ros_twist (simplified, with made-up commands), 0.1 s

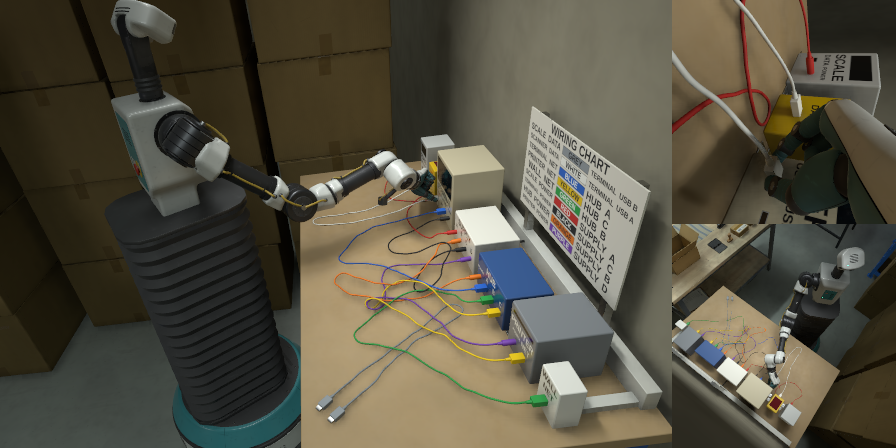R 711 -315 888, 62 -34 -71, 50 87 2, 4, tips 16 34 125, 20 60 126, 7 45 62, -10 44 55, -22 42 51. Base. Camera -238 -1290 1658, 42 73 -53, 83 -55 -10

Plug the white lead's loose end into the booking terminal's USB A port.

twist: {linear: {x: 0.000, y: 0.000, z: 0.000}, angular: {x: 0.00, y: 0.00, z: 0.00}}
gripper: {position: 0.006}
thumb: {thumb_x: 0.003, thumb_y: -0.025, thumb_z: 0.001}
index: {index_x: 0.002, index_y: 0.024, index_z: 0.004}
middle: {middle_x: 0.000, middle_y: 0.000, middle_z: 0.000}
ring: {ring_x: 0.000, ring_y: 0.000, ring_z: 0.000}
little: {little_x: 0.000, little_y: 0.000, little_z: 0.000}
cmd_vel: {linear: {x: 0.000, y: 0.000}, angular: {z: 0.00}}
